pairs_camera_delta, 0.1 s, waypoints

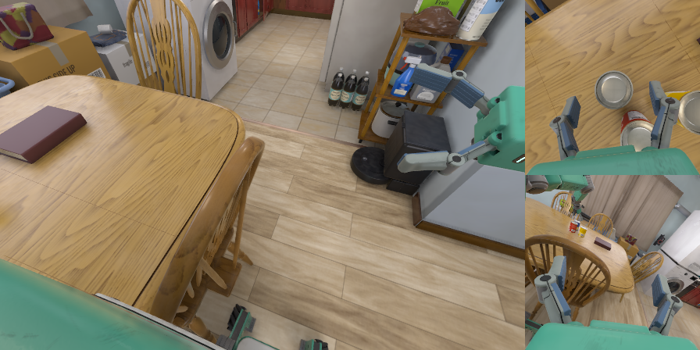R 175 -75 272, -93 -24 29, 34 -87 36, 116. L -962 44 466, -43 29 85, 60 -61 52, 100. Base. Head 20 50. Camera 1303, 0 -64 -77

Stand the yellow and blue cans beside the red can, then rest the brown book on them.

R: position x=+0 y=+0 z=+0 rotation rx=+0.2 ry=-0.4 rz=+0.3 | L: position x=+20 y=-64 z=+5 rotation rx=+0.0 ry=+0.5 rz=+0.6 grip=-4 | base forward=+0 left=+0 turn_left=+0.0 | head pan=+0.1 tilt=-0.1
